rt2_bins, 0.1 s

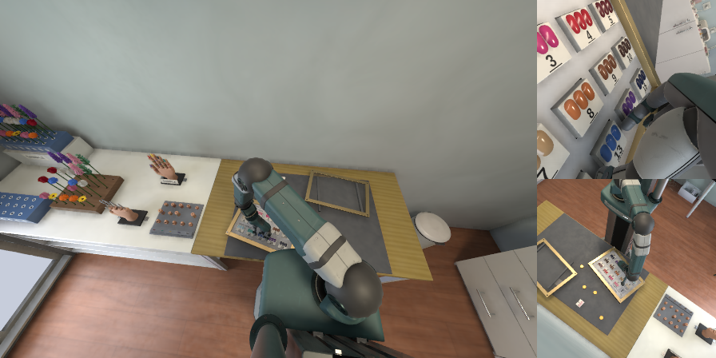R 283 248 36, -36 11 -93, -29 -96 0, 31, tips 15 15 124, 15 77 126, 7 44 62. Base. Camera 11 181 967, 56 6 -83, 11 -99 0

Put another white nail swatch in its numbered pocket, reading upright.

0 128 128 130 128 128 128 165 128 128 128 128 128 128 128 128 128 128 128 128
